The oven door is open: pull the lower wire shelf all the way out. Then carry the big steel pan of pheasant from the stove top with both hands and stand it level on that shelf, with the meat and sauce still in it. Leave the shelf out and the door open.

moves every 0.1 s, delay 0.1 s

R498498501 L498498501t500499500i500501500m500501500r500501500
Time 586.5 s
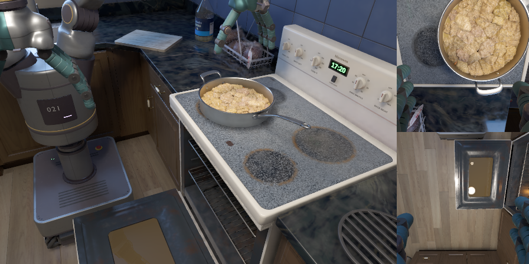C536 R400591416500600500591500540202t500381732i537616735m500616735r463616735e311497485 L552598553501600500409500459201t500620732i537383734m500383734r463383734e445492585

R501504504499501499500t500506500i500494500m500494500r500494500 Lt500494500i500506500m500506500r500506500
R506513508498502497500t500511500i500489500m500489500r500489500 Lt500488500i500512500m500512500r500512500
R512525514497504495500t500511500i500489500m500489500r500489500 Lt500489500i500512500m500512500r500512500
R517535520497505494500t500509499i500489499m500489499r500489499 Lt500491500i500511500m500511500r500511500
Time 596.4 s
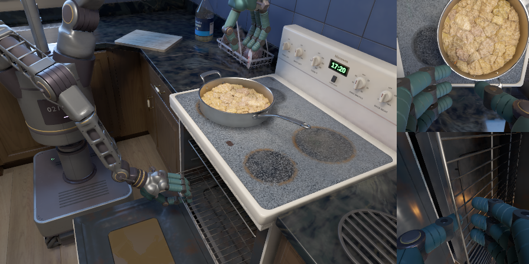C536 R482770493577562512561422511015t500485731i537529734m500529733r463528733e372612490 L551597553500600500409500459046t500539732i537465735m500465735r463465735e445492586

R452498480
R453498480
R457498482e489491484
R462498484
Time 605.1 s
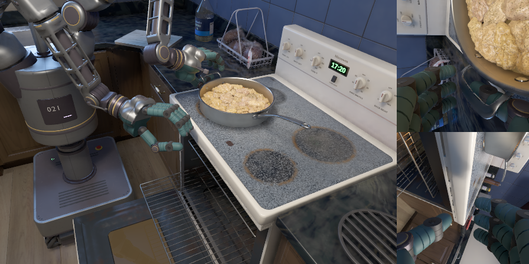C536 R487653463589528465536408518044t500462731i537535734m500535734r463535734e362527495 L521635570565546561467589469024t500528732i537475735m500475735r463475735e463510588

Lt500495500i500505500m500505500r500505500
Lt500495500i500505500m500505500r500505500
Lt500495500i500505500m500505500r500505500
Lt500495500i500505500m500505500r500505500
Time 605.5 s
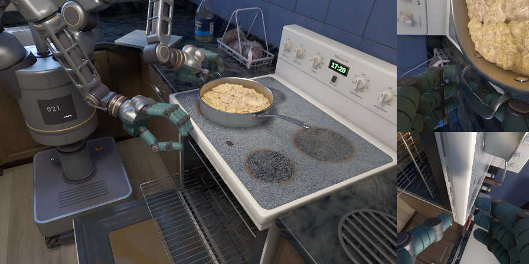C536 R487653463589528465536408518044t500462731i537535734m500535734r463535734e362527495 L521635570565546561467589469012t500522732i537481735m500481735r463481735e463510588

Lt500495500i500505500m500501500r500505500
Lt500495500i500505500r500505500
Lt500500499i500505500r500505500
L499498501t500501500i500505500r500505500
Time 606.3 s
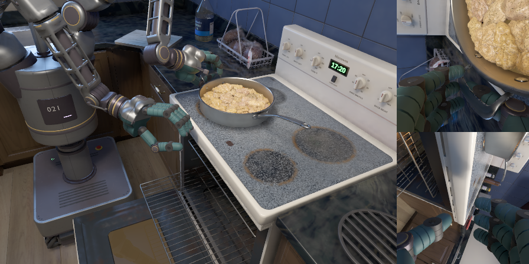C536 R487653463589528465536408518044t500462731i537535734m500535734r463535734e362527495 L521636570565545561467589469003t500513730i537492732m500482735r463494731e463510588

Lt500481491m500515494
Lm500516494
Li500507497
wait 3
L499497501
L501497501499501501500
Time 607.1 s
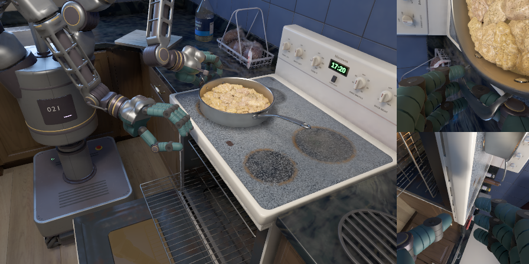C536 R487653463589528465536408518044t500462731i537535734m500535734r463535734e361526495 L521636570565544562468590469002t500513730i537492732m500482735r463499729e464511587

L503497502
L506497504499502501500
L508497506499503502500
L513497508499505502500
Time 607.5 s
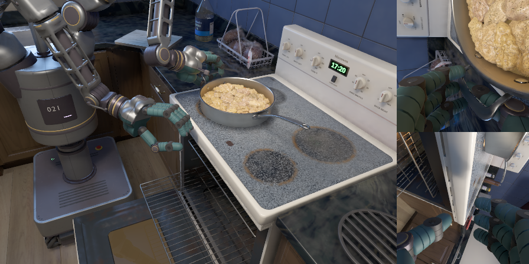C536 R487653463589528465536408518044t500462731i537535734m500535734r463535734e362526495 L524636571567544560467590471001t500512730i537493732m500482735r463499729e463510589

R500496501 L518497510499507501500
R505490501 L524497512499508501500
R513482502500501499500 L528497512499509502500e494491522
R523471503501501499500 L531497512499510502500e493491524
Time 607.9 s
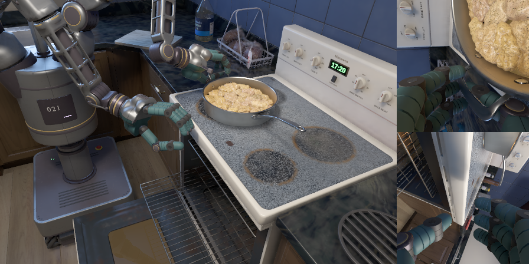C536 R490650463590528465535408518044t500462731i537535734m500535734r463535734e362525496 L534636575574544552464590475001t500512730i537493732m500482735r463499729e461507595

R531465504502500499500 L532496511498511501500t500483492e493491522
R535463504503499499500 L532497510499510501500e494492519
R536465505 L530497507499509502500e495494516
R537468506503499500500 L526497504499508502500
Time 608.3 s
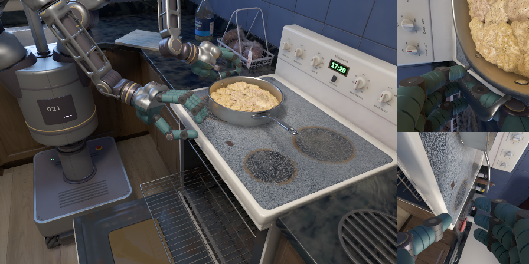C536 R504636464590528466534407515044t500462731i537535734m500535734r463535734e362520501 L549636578581544539461590481001t500512730i537493732m500482735r463499729e459505603

R540470507504498500500 L523497503499507502500
R541474508504498500500 L517497502499505502500
R541477509504497501500 L513497502499504501500t500488495i500504499m500514494r500498501
R537482510503497501500 L508497501500502501500t500490496i500503499m500513495r500497502
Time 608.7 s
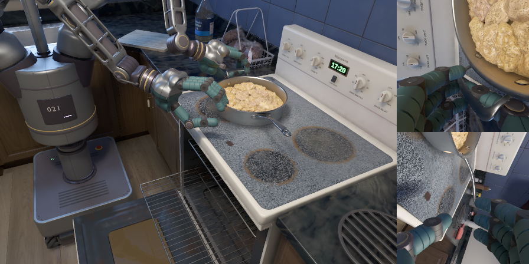C536 R523626467590531470535407511044t500462731i537535734m500535734r463535734e364521505 L557636579584544531459590484001t500512730i537493732m500482735r463498730e458503606

R531486508503498500500 L505497501500501502500
R522491507502498500500 L503497500t500487495i500504499m500514495r500499501
R515493505 Lt500485493i500505498m500515494r500502499
R507495503501499499500 Lt500482492i500506498m500517493r500503498
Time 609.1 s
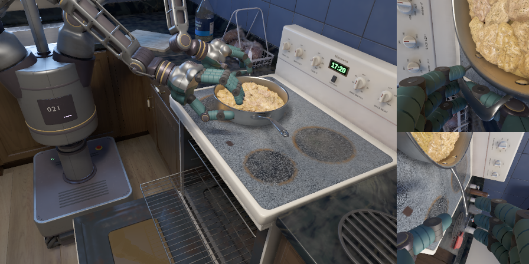C536 R534622470591533473536407509044t500462731i537535734m500535734r463535734e368524507 L559636579585544530458590485002t500513730i537493732m500483734r463496731e457503607

hold
Lt500483492
Lt500485493i500505498m500516493r500499500
R499499500t500502500i500498500m500498500r500499500 L498497501t500490496i500502499m500513495r500497502
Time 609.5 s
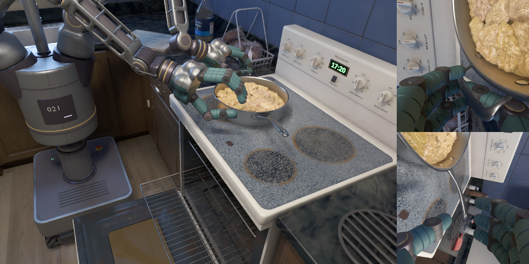C536 R535622470591532474535407508044t500462731i537535734m500535734r463535734e368524506 L559636579585544530458590485001t500512730i537493732m500483734r463499729e458503607

R506502499t500504500i500495500m500496500r500497500
R513504498500499499500
R523508496500498499500t500504500m500497500r500497500
R529510493499497499500t500499500i500501500m500501500r500501500 Lt500488495i500503499m500514495
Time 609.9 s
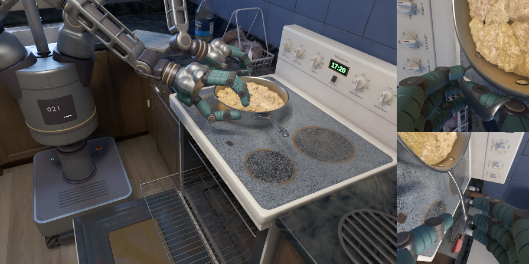C536 R541625469591532475535407508037t500466731i537531734m500531734r463532734e371531505 L559636579585544530458590485002t500513730i537493732m500483734r463496731e458503607

R532511493t500503499i500498500m500499500r500499500
R532510492500498498500t500501501i500499501m500499501r500500501 L499497501t500490496m500513495
R532509493t500502500i500499500m500499500
R531509492t500507498i500496499m500497499r500497499 Lt500488495m500514494
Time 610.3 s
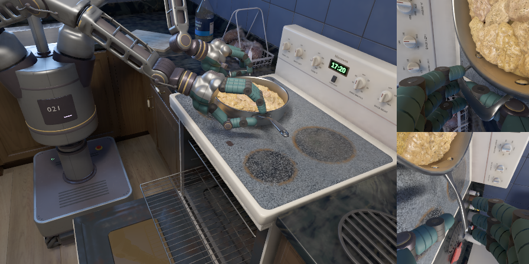C536 R554630466592532478535407509035t500467731i537530735m500531735r463532734e377543504 L559636579585544530458590485002t500513730i537493732m500482735r463496731e457503607

R525506495t500501500i500499500m500499500r500499500 Lt500489495
R517503497499500498500t500499500i500501500r500498500 Lt500487494i500504499m500515494r500501499
R507500498t500497502 Lt500485493i500505498m500516494r500502499
R501498500t500498501i500501500 Lt500489495i500502499m500513494r500499500
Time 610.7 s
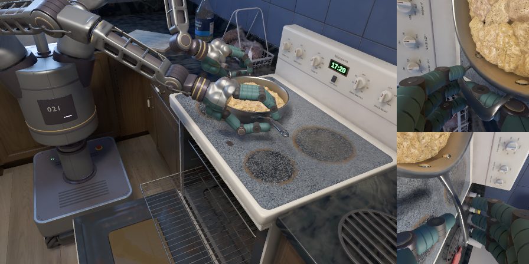C536 R564634463592532478535407510033t500469731i537530734m500530734r463530734e383561506 L559636579585544530458590485002t500513730i537493732m500483734r463497731e457503607

Lt500490496m500513495
hold
hold
hold
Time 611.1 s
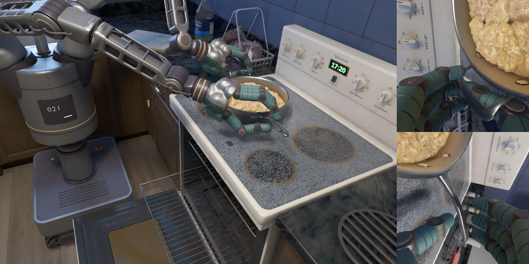C536 R564634463593531478534406510034t500468732i537530734m500530734r463530734e383561505 L559636579584544530458590485002t500513730i537493732m500483734r463496731e457503607

Lt500487494i500504499m500515494r500501499
R498497501 Lt500485493i500505498m500516493r500502499
Lt500486494i500504499m500516494
Lt500490496i500502500m500514495r500499501
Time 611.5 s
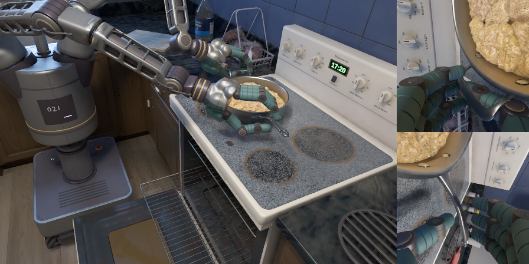C536 R564634463593531478533406510034t500468732i537530734m500530734r463530734e383561506 L559636579585544530458590485002t500513730i537493732m500483734r463497730e457503607

hold
hold
R499497501t500505500i500495500m500495500r500496500 Li500502499
hold
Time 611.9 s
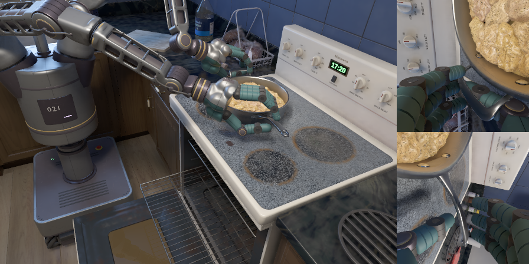C536 R564633463593531478533406510032t500469732i537529734m500529735r463529734e383561506 L559636579585544530458590485002t500513731i537493732m500483734r463496731e457503607

R498497501t500505500i500495500m500495500r500496500
Rt500505500i500495500m500495500r500496500
Rt500505500i500495500m500495500r500496500
Rt500505500i500495500m500495500r500496500
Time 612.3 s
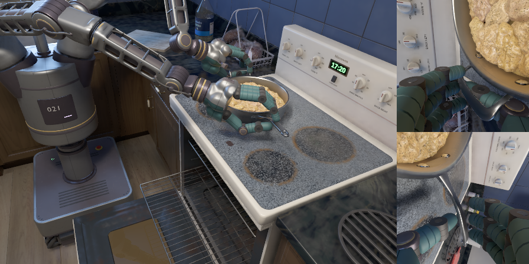C536 R564633463593531478533406510019t500475732i537522735m500522735r463524734e383561506 L559636579584544530458590485002t500513731i537493732m500483734r463496731e457503607

Rt500505500i500495500m500495500r500496500
Rt500499500i500495500m500495500r500496500
Rt500499500i500495500m500495500r500496500
Ri500495500m500495500r500496500
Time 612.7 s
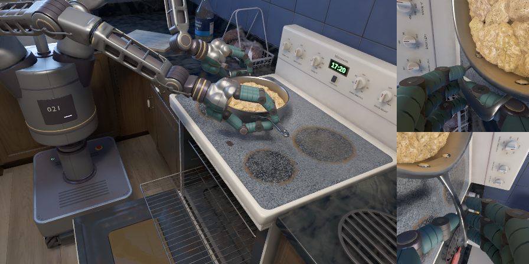C536 R564633463593531478533406510012t500476732i537516735m500516735r463519734e383561506 L559636579584544530458590485002t500513731i537493732m500483734r463496731e457503607

Ri500495500m500495500r500496500
Ri500495500m500495500r500496500
Ri500495500m500495500r500496500
Ri500497500m500497500r500496500
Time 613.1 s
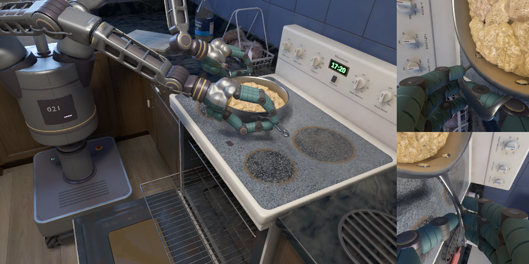C536 R564633463593531478533406510007t500476732i537510735m500511735r463514734e383561506 L559636579584544530458590485002t500513731i537493732m500483734r463496731e457503607

Rm500500499r500495500
Rt500501500m500498499r500499500
Rt500510497i500496498m500494498r500497499
Rt500512496i500494498m500493498r500497498
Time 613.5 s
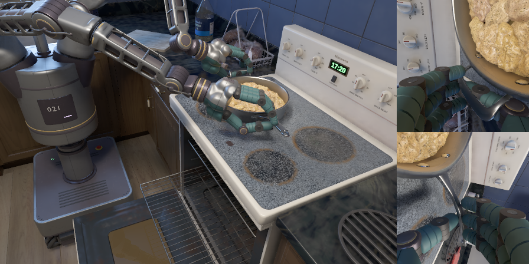C536 R564633463593531478533406510005t500477732i537508734m500510735r463511734e383561506 L559636579584544530458590485002t500513731i537493732m500483734r463496731e457503607

Ri500495498
Ri500497499m500491497r500497499
Rt500505498i500499500m500493497r500499500
Rt500503499i500500501m500494498r500501501
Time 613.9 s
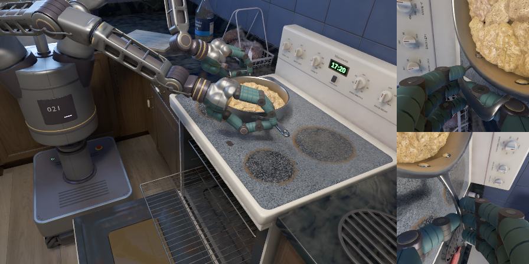C536 R564633463593531478533406510003t500479732i537505733m500510735r463510733e383561506 L559636579584544530458590485002t500513731i537493732m500483734r463496731e457503607

hold
Rt500502499i500500499m500497499
R499498501t500501500i500500499m500500499r500499499
R500498501t500499500m500501500r500500499
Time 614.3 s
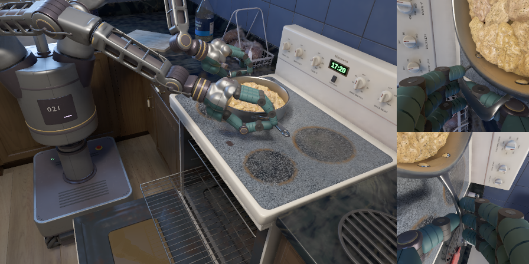C536 R564633463593531478533406510004t500478732i537506733m500511735r463510734e383561506 L559636579584544530458590485002t500513731i537493732m500483734r463496731e457503607

Rt500499500i500502500m500502500r500502500
R501498502t500498500i500503500m500502500r500503500
R503499502t500497500i500504500m500503500r500504500
R504499502t500492500i500512501m500511500r500510501
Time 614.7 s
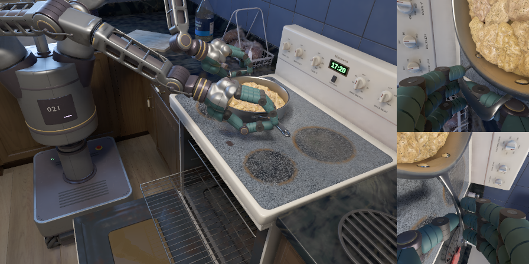C536 R566634463593531478534406510009t500476732i537508733m500513735r463512733e384563506 L559636579584544530458590485002t500513731i537493732m500483734r463496731e457503607

R504499502t500492499i500514501r500511501
R502499502t500494500r500509501 Li500502500m500515494
Rt500499500r500504500
R498497501t500503500r500501500
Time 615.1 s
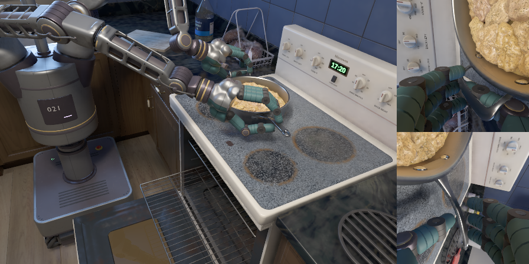C536 R567634464593531478534406510026t500469732i537522734m500523735r463523734e385566507 L559636579584544530458590485002t500513731i537493732m500483734r463496731e457503607

Rt500505500m500500499
hold
Rt500504500i500496500m500494499r500496500
Rt500505500m500495500
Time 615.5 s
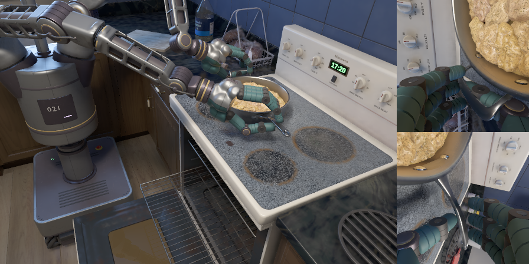C536 R567634464593531478533406510020t500474732i537522734m500522734r463523734e385566507 L559636579584544530458590485002t500513731i537493732m500483734r463496731e457503607

Ri500496500r500496500
Rt500499500i500496500m500496500r500496500
Ri500496500m500495500r500496500
Ri500496500r500496500
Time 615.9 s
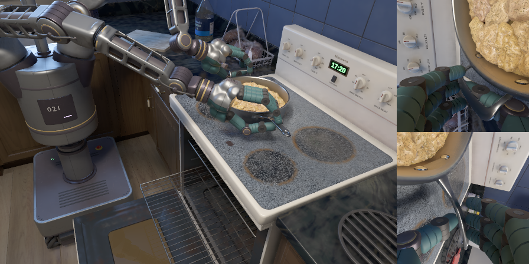C536 R567634464593531478533406510013t500475732i537516734m500516734r463517734e385566507 L559636579584544530458590485002t500513731i537493732m500483734r463496731e457503607

Ri500495500m500495500r500495500
Rm500495500r500500501
Ri500495500m500500499r500501500
Rt500505499i500499500m500498499r500497499
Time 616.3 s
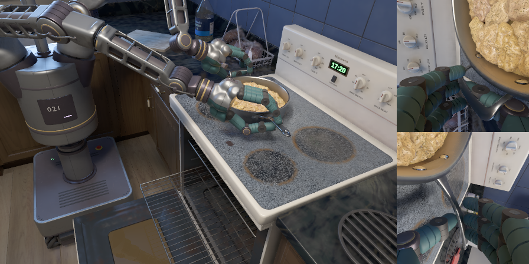C536 R567634464593531478533406510011t500474732i537511734m500513735r463516735e385565507 L559636579584544530458590485002t500513731i537493732m500483734r463496731e458503607

Rt500514495i500495498m500493497r500492497
Rt500522491i500492495m500488495r500487495
Rt500522490i500491495m500487494r500486494
Rt500522490i500493497m500486494r500485494
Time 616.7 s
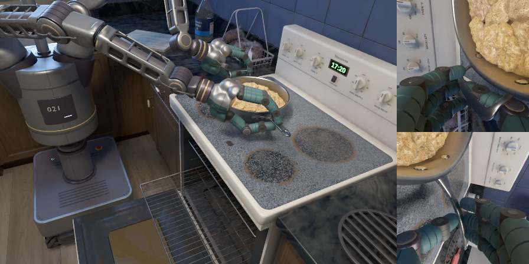C536 R567634464593530478533406511007t500477731i537505731m500513734r463515735e385566507 L559636579584544530458590485002t500513731i537493732m500483734r463496731e457503607

Ri500496499
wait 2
R498495501 L498496500500500501500
R498494501 L498494500500500500500
R498491501 L498491500
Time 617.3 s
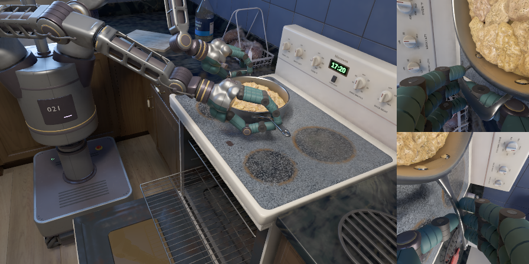C536 R568634464593530478533406511007t500477731i537504731m500512734r463514734e385566507 L559636579585544530458590485002t500513731i537493732m500483734r463496731e457503607

R497487501 L498488500500499499500t500487495i500502499m500516493r500501500
R497483501 L498484500t500484493i500503499m500516493r500502499
R497478501 L498480500500499499500t500479490i500503498m500515493r500503498
R497474501i500498499m500489496r500490496 L497477500t500477488i500504497m500510496
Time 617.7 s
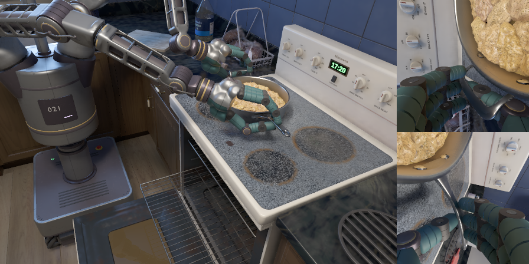C536 R568634464592531478534407511006t500476731i537503731m500510733r463512734e385564507 L559634579585542530460591486002t500516732i537495732m500486733r463496731e457503606

R497473501i500498498r500491496 L495474500i500503498
R496475501i500498499 L496475500m500508497
R496480501t500525489 L497481500499500501500
R496483500 L497487499
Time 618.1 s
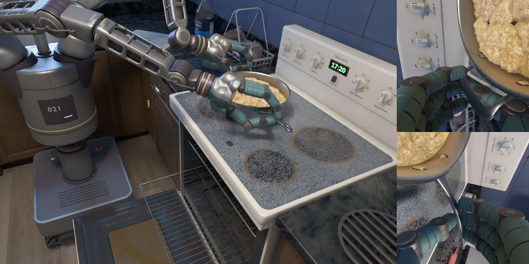C536 R568627464593531478534406511005t500474732i537502730m500508733r463510733e384559508 L559627579586541531461591486000t500516732i537496730m500487733r463498729e452498607

R497489501 L497489500
hold
R496491502
hold
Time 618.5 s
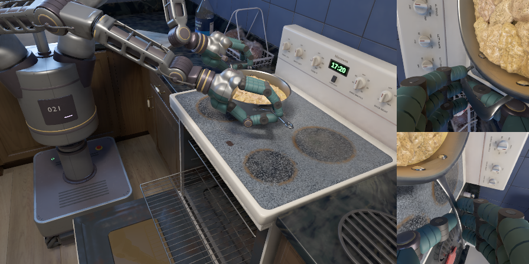C536 R568625464593531478534406511005t500474732i537502730m500508733r463510733e384558508 L559626579586541531461591486000t500516731i537497730m500487733r463498729e452497607

hold
R495493500 L495493499
R493493499 L493493498499500500500
R489493497 L490493496e505506501
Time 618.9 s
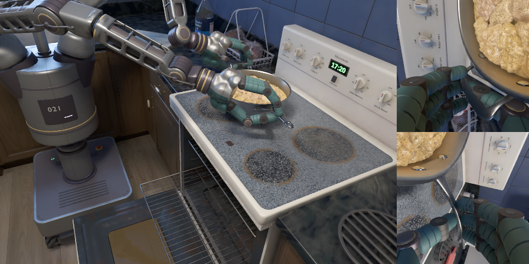C536 R567625464593531478534406511006t500474732i537502730m500508733r463510733e384557508 L559626579586541531462591486000t500516731i537496730m500487733r463498729e452497607

R485492496 L486493494500500500500e505506500
R479492492 L481492492500501499500e503504496
R475492489501501500500 L477492489
R469492486 L471493485
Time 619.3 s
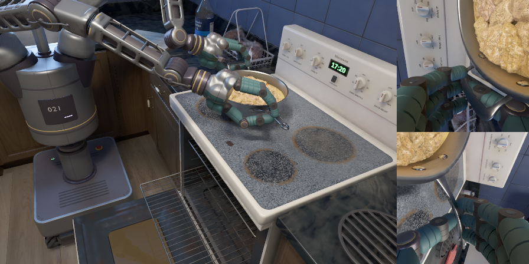C536 R562625461593530477533406511006t500474732i537502730m500508733r463509733e379551503 L554626576587538530464592486000t500516731i537496730m500487733r463498729e453498606

R464493483 L467493483500500500500
R459494479501501501500 L462494479500501501500
R457493478 L460493478
R455492477 L458493477499501501500e503505488
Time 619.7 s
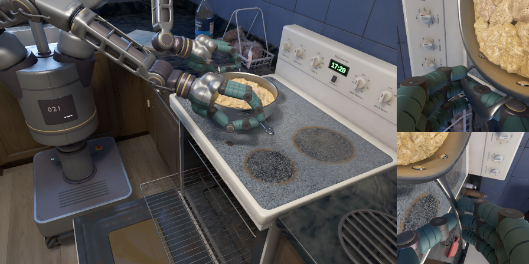C536 R547625453592530476533406510006t500474732i537502730m500508733r463509732e369541494 L541625568588538529465593487000t500516731i537497730m500487733r463498729e453498601

R453493476501501501500 L456494476e505507486
R452494475 L455495476
R452494476501501500500 L455494476500501502500
R451494475 L455494476
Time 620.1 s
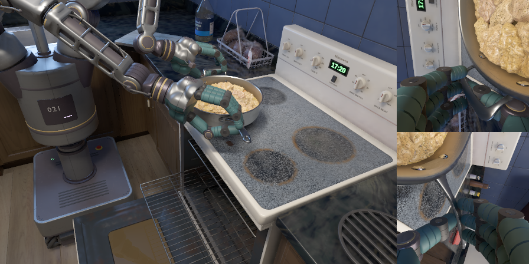C536 R528624442592530474533406510006t500474732i537502730m500508733r463509732e355532483 L524625557589537527465593487000t500516731i537497730m500487733r463498729e454499594

R452494475 L455495477500501501500
R452494475501501501500 L455495476e508513476
R452495475 L455495476e509514475
R453494476501501500500 L456495477500501502500e505513473
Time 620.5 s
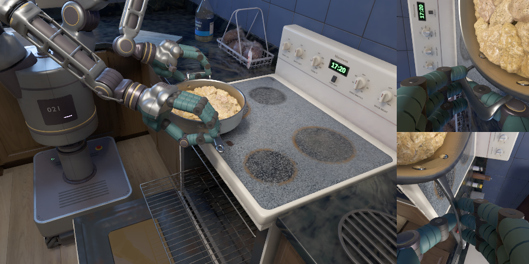C536 R508624432591530473533406509006t500474732i537502730m500508733r463509732e340527474 L506625546589537526465593488000t500516731i537497730m500487733r463498729e457504583

R452494475501501500500 L456495477e502511471
R452494475 L455495477e501513468
R452495475501501500500 L455495477500501501500e499515464
R452495475501501500500 L455496477
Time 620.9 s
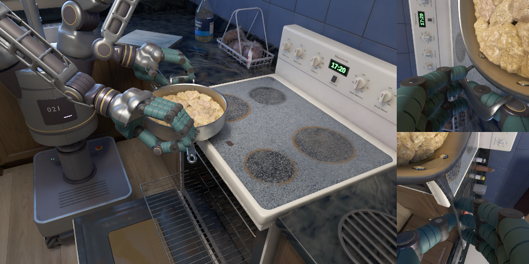C536 R489624421591530472534406508006t500474732i537502730m500508733r463509732e324524467 L489625536589538524464593488000t500516731i537497730m500488733r463498729e458509569

R452494476500501500500 L456496478
R454496476500501500500 L457497479500501502500e486506461
R456499477501501500500 L459499480e475499459
R460503478501501500500 L462503481e469495458
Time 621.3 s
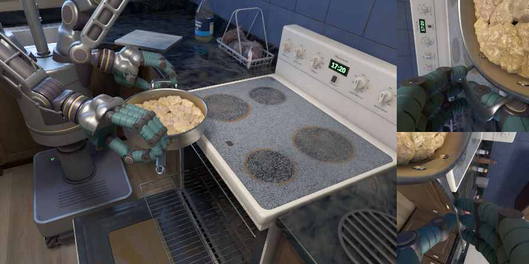C536 R470625411590530470534406508006t500474732i537502730m500508733r463509732e309523462 L472625525590537522464593489000t500516731i537497730m500488733r463498729e452512551

R464507479 L467508482500500502500e467496460
R471514482501501500500 L473514486500501502500e469499463
R477520486 L479520489e471503466
R484527489500501500500 L486527493e473507467
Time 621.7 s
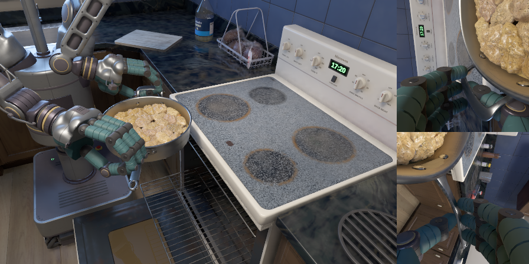C536 R456631403590531469534406507006t500474732i537502730m500508733r463509732e300528457 L460632517591536521465593490000t500516731i537497730m500488733r463498729e439514533

R490532491 L492532494e476511469
R495539493501502500500 L497537497500501503500e487521472
R499542494 L500541498
R502546497 L503545500
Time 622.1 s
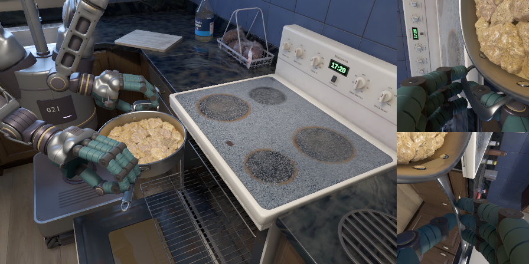C536 R453647399590530468534406506006t500474732i537502730m500508733r463509732e303541451 L458648513591536521465593490000t500516731i537497730m500488733r463498729e432524518

R503546497500501500500 L506547501499501503500
R503546498 L506547501e510544484
R503546498 L505547502
R503546497500502501500 L505548501
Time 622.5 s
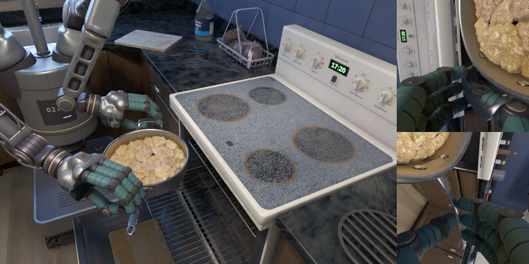C536 R455669397590530468534406507006t500474732i537502730m500508733r463509732e309559447 L461670511591536520465593490000t500516731i537497730m500488733r463498729e434544508

R503546497 L506547501500501503500
R504546497 L506547501e509544493
R504546497501501500500 L506547502e509544495
R504546498501502500500 L507547502
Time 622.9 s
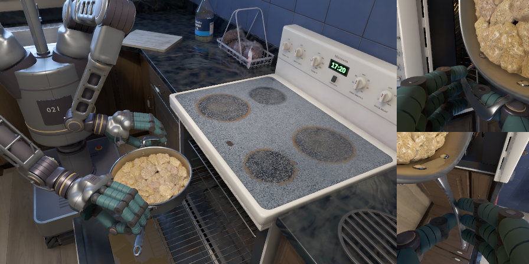C536 R458691395589530467534406506006t500474732i537502730m500508733r463509732e315579446 L464692509591536520465593491000t500516731i537497730m500488733r463498729e435564502

R504544498 L508545503
R507542500 L510543504499502504500
R510540501 L513541506e509531504
R515536504500502501500 L517537508e511529506
